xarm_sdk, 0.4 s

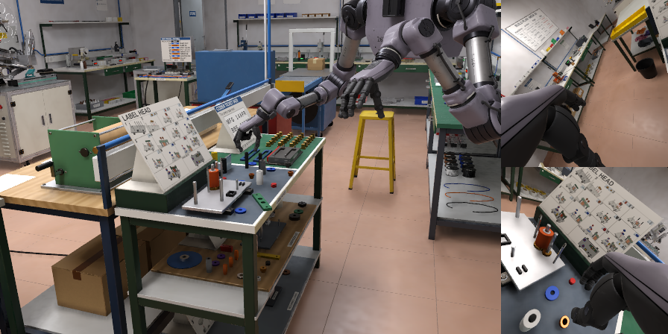R 370 -472 938, 3 -1 -100, 86 -51 3, 42, tips 15 19 124, 23 75 125, 5 76 125, -11 40 67, -27 38 59. L 438 230 1196, 13 16 -98, -99 11 -12, 96, tips 15 12 123, 26 -105 124, 5 -106 125, -16 -106 122, -40 -102 103. Base. Camera 1271 1083 1424, -48 -82 -30, -86 51 -2
right.set_servo_cartesian([369.8, -472.3, 937.6, 178.3, -0.3, 59.2])
right.set_gripper_position(373)
right.move_thumb(14.8, 18.5, 124.2)
right.move_index(23.1, 75.4, 125.4)
right.move_middle(5.0, 75.8, 125.1)
right.move_ring(-11.3, 40.1, 66.5)
right.move_little(-27.0, 37.6, 59.2)
left.set_servo_cartesian([438.2, 230.4, 1195.5, -173.2, 9.9, -95.0])
left.set_gripper_position(850)
left.move_thumb(15.0, 12.0, 123.1)
left.move_index(25.9, -105.4, 124.4)
left.move_middle(5.0, -106.2, 125.3)
left.move_ring(-16.1, -106.3, 121.7)
left.move_little(-39.7, -102.0, 103.2)
base.move(0.0, 0.0, 0.0)

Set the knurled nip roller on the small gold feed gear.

right.set_servo_cartesian([296.0, -500.8, 911.4, 178.1, -0.1, 51.7])
right.set_gripper_position(374)
right.move_thumb(14.9, 18.4, 124.2)
right.move_index(23.1, 74.8, 125.2)
right.move_middle(5.0, 75.9, 124.9)
right.move_ring(-11.5, 40.1, 66.0)
right.move_little(-26.6, 37.5, 58.7)
left.set_servo_cartesian([438.1, 230.5, 1195.6, -173.2, 10.0, -95.0])
base.move(0.1, 0.3, 0.0)
